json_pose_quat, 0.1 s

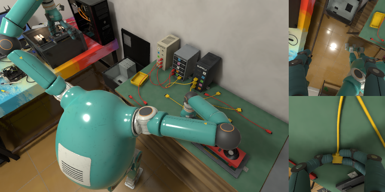R 290 -399 798, -9 -6 -99, 55 -83 0, 16, tips 0 -17 128, 12 13 128, -12 18 131. L 329 390 1221, 0 0 -100, 0 -100 0, 126, tips 0 75 145, 12 -74 147, -12 -74 147. Base. Camera -250 -402 1722, 55 28 -79, 41 -91 -4
{"right": {"position": [0.290, -0.399, 0.798], "rotation": [0.017, 0.956, 0.288, -0.054], "gripper": 0.016, "thumb": [0.000, -0.017, 0.128], "index": [0.012, 0.013, 0.128], "middle": [-0.012, 0.018, 0.131]}, "left": {"position": [0.329, 0.390, 1.221], "rotation": [0.000, 1.000, 0.000, 0.000], "gripper": 0.126, "thumb": [0.000, 0.075, 0.145], "index": [0.012, -0.074, 0.147], "middle": [-0.012, -0.074, 0.147]}, "base": [0.000, 0.000, 0.000]}

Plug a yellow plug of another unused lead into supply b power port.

{"right": {"position": [0.290, -0.399, 0.806], "rotation": [0.017, 0.956, 0.288, -0.055], "gripper": 0.001, "thumb": [0.000, -0.007, 0.123], "index": [0.012, 0.009, 0.127], "middle": [-0.012, 0.004, 0.125]}, "left": {"position": [0.329, 0.389, 1.221]}}
